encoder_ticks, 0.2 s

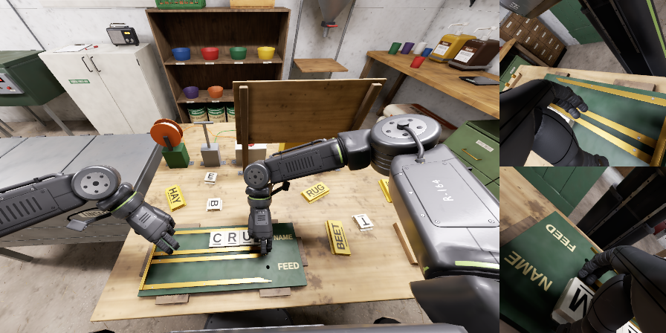R joints 95 21 -117 106 126 -73 -110, 323 -50 35, 0 -1 -100, -100 -1 0, 59, tips 13 3 104, 20 75 105, 5 75 105, -9 36 50, -19 34 45. L joints 79 80 -89 132 117 -71 -75, 295 217 100, 1 0 -100, 49 87 0, 56, tips 13 -5 104, 20 -74 105, 6 -74 105, -9 -34 56, -18 -33 50. Torso joints 690. Base. Camera 133 -1 540, 69 -2 -72, -3 -100 0
3123,2284,716,3256,3477,1215,795,59,13,3,104,20,75,105,5,75,105,-9,36,50,-19,34,45,2944,2954,1033,3550,3380,1241,1195,56,13,-5,104,20,-74,105,6,-74,105,-9,-34,56,-18,-33,50,690,0,0,2048

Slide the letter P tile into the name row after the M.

3150,2290,714,3269,3499,1215,794,58,13,4,104,20,74,105,5,75,105,-9,34,54,-18,33,48,2943,2926,1031,3540,3369,1267,1238,57,13,-4,104,20,-74,105,5,-75,105,-9,-34,56,-18,-33,49,691,0,0,2048
